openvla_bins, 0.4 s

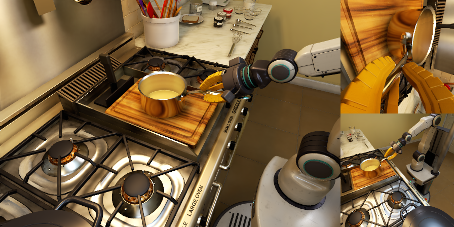R 112 -68 718, -65 18 74, -66 -63 -42, 13. Camera 554, -1 -74 -67

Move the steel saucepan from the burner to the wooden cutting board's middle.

128 128 128 127 128 127 1
